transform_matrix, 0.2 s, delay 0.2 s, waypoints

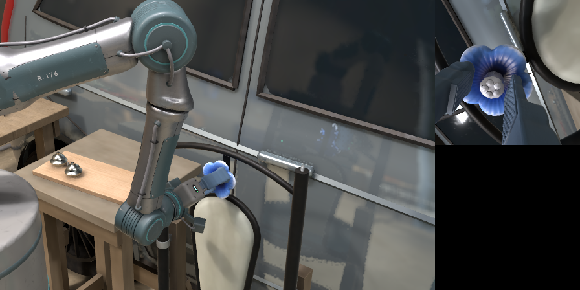R 385 -419 898, 90 -40 -14, 18 67 -72, 38. Base. Camera -802 -616 1623, 88 14 -46, 17 -99 3
matrix: -0.385 0.181 0.905 0.385 -0.626 0.669 -0.401 -0.419 -0.678 -0.721 -0.144 0.898; gripper: 0.038
base: 0.000 0.000 0.000

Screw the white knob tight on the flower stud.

matrix: -0.429 -0.027 0.903 0.381 -0.866 0.298 -0.402 -0.425 -0.258 -0.954 -0.151 0.894
base: 0.000 -0.001 0.000
